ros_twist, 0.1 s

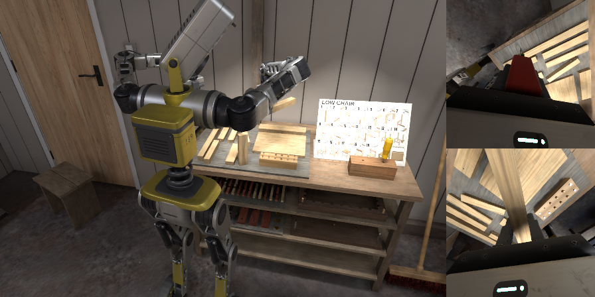R 545 -173 1004, 0 0 -100, -49 -87 0, 30. L 459 183 1044, -1 -2 -100, 83 -55 0, 42. Base. Camera -747 -508 1620, 77 35 -53, 38 -92 -4

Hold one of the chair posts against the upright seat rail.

right_twist: {linear: {x: -0.028, y: -0.001, z: -0.009}, angular: {x: 0.11, y: -0.08, z: 0.14}}
right_gripper: {position: 0.019}
left_twist: {linear: {x: 0.000, y: 0.000, z: 0.000}, angular: {x: 0.00, y: 0.00, z: 0.00}}
left_gripper: {position: 0.032}
cmd_vel: {linear: {x: 0.000, y: 0.000}, angular: {z: 0.00}}
